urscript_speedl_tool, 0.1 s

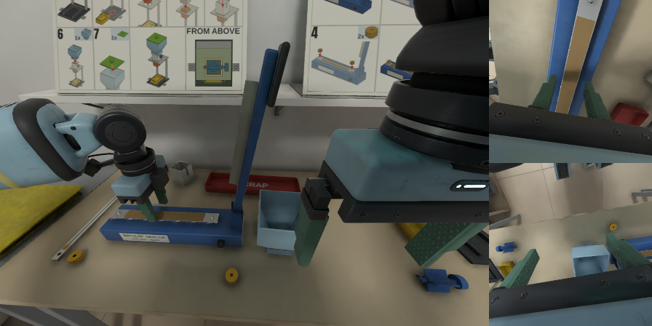R 119 164 90, 0 100 0, -100 0 0, 110. L -215 312 277, 0 100 1, 5 -1 100, 44. Base. Camera 1151, 0 54 84, 100 0 0

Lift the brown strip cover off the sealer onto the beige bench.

speedl(in_tool([0.000, 0.000, 0.000, 0.00, 0.00, 0.00]), a=5) # right
rq_move(0) # right
speedl(in_tool([-0.013, 0.003, 0.070, 0.00, 0.00, 0.00]), a=5) # left
rq_move(153) # left
set_base([0.000, 0.000, 0.00])
